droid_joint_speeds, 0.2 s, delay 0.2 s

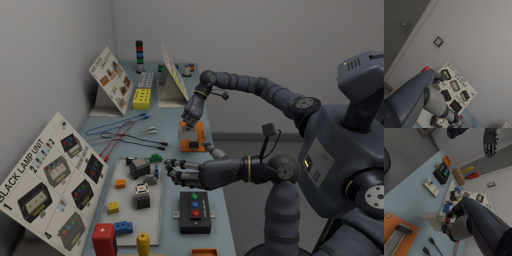R joints 62 76 -48 106 108 -66 -66, 513 -327 147, 42 -5 -91, 12 99 0, 4, tips 15 33 124, 16 60 125, 6 45 63, -10 43 56, -22 42 51. L joints 53 27 -23 136 22 -92 121, 533 112 348, 63 -76 -17, -76 -64 4, 96, tips 15 12 123, 21 -106 124, 4 -106 125, -13 -107 122, -28 -104 102. Torso joints 600. Base. Camera 566 624 753, -6 -84 -54, -100 4 5

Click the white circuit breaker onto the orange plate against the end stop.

[-0.34, 0.31, -0.11, -0.08, 0.43, 0.17, -0.78, 1.00, 0.000, 0.000, 0.000, 0.000, 0.000, 0.000, 0.000, 0.000, 0.000, 0.000, 0.000, 0.000, 0.000, 0.000, 0.000, 0.00, 0.00, 0.00, 0.00, 0.00, 0.00, 0.00, 0.00, 0.000, 0.000, 0.000, 0.000, 0.000, 0.000, 0.000, 0.000, 0.000, 0.000, 0.000, 0.000, 0.000, 0.000, 0.000, 0.000, 0.000, 0.000, 0.00]
